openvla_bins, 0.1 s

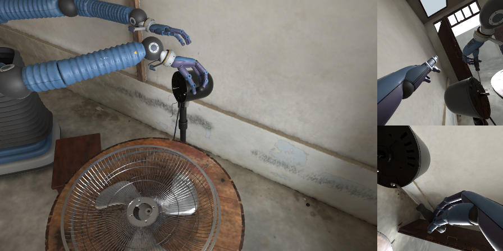R 34 -149 1064, 46 87 17, 80 -49 36, 22, tips 15 23 144, 23 60 143, 6 61 143, -10 60 138. L -87 -352 1253, 39 90 17, -82 26 52, 0, tips 62 -120 84, 33 -128 136, -18 -139 134, -20 -125 135. Camera 1616, 5 -68 -73

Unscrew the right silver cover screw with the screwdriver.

128 129 127 128 128 128 15 128 128 128 128 128 128 128 128 128 128 128 128 128 128 128 128 128 128 1 128 128 128 128 128 128 128 128 128 128 128 128
